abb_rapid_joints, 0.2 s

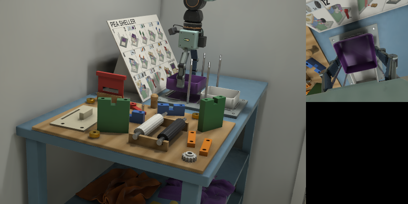R joints 13 54 7 65 -7 61 2, 658 -104 931, 1 0 -100, -13 -99 0, 115. Torso joints 390. Base. Camera 425 1176 1262, 25 -92 -31, -96 -28 6
MoveAbsJ [13.5,54.0,7.4,65.0,-6.5,60.8,1.6], vmax, fine, tool0;
g_MoveTo 114.7;
Set_torso [390.1];
Set_base [0.0,0.0,0.0];

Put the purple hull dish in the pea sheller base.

MoveAbsJ [13.4,54.2,7.3,65.6,-6.7,59.9,1.4], vmax, fine, tool0;
g_MoveTo 106.8;
